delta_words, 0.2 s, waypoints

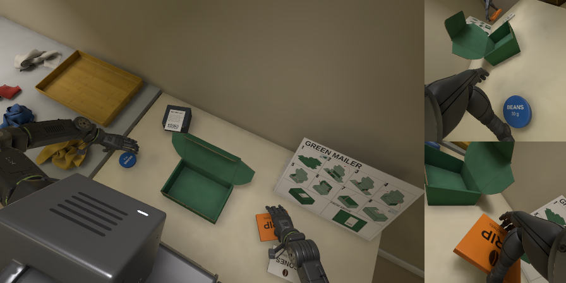R 223 912 130, -9 100 3, -12 -4 99, 81, tips -6 -14 97, 17 104 96, 3 88 103, -12 88 101, -24 100 75. L -386 933 431, 4 100 0, -100 4 6, 81, tips 13 31 89, 18 -110 90, 3 -110 91, -11 -111 88, -26 -105 69. Base. Camera 1036, 1 89 46, 100 -1 0

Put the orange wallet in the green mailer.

R left 66 up 5 away 5 ccw 12 tipleft 1 close 1t499512503m500493501r501491501l500500500 L right 0t500500500i500500501m500500500r500501500l500500500 B500500500
